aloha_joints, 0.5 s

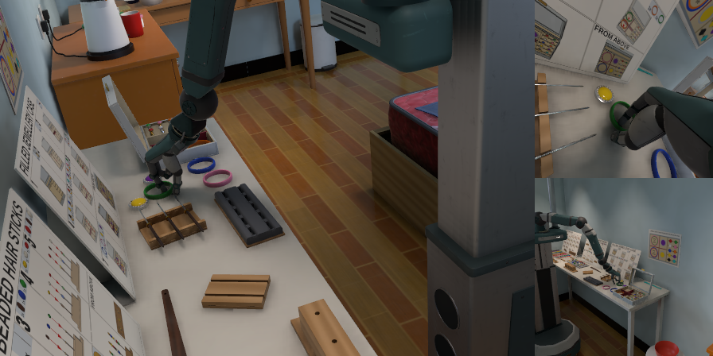R joints -46 88 71 -16 0, 480 455 15, 0 1 -100, 70 71 1, 7, tips 15 31 124, 15 62 125, 6 43 74. Torso joints 881. Base. Camera -681 514 615, 86 -21 -47, -30 -94 -14
[-0.801, 1.536, 1.234, -0.284, 0.008, 0.07, 0.015, 0.031, 0.124, 0.015, 0.062, 0.125, 0.006, 0.043, 0.074, 0.881, 0.000, 0.000, 0.000]

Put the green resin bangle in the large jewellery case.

[-0.801, 1.538, 1.234, -0.286, 0.008, 0.00, 0.015, 0.040, 0.125, 0.016, 0.052, 0.126, 0.006, 0.044, 0.074, 0.881, 0.000, 0.000, 0.001]
